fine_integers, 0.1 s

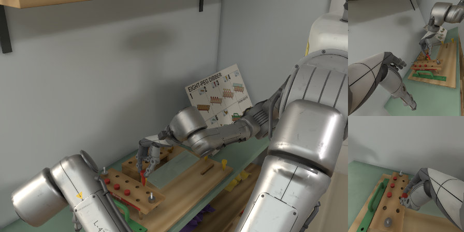R 546 33 132, 11 32 -94, 94 -34 0, 5, tips 16 36 134, 17 66 135, 7 48 68, -11 46 60. L 533 312 219, 12 -34 -93, -55 76 -34, 104, tips 9 10 133, 25 -112 135, 7 -113 135, -11 -113 131. Camera 44 778 759, 42 -79 -44, -88 -48 2
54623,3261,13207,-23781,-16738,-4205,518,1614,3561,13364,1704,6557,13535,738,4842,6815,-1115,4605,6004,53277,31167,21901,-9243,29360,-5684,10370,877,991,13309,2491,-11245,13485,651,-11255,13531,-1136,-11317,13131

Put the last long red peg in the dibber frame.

53538,7370,13132,-23826,-16664,-4196,0,1693,4575,13085,1867,5525,13221,735,4833,6814,-1109,4597,6004,53278,31170,21918,-9241,29355,-5683,10370,877,986,13311,2493,-11248,13484,651,-11251,13532,-1136,-11317,13131
